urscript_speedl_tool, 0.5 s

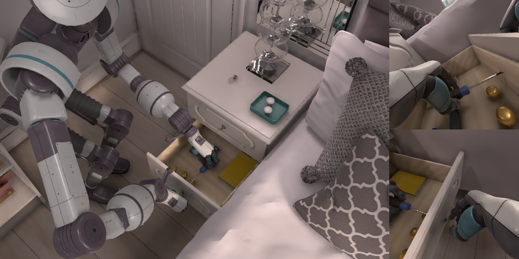R -121 1646 773, -7 83 56, 71 43 -56, 15, tips 22 42 152, 34 77 155, 9 77 155. L 16 1644 940, 20 97 -16, -77 26 59, 25, tips 21 -34 153, 33 -77 154, 9 -80 154. Base. Camera 2018, -2 82 57, 100 3 0

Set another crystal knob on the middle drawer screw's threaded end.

speedl(in_tool([-0.003, 0.001, 0.002, -0.14, 0.27, -0.19]), a=5) # right
rq_move(207) # right
set_thumb([0.000, -0.014, 0.002]) # right
set_index([0.003, 0.014, 0.002]) # right
set_middle([0.000, 0.014, 0.003]) # right
speedl(in_tool([0.000, 0.000, 0.000, 0.00, 0.00, 0.00]), a=5) # left
rq_move(233) # left
set_thumb([0.000, 0.000, 0.000]) # left
set_index([0.000, 0.000, 0.000]) # left
set_middle([0.000, 0.000, 0.000]) # left
set_base([0.000, 0.000, 0.000])
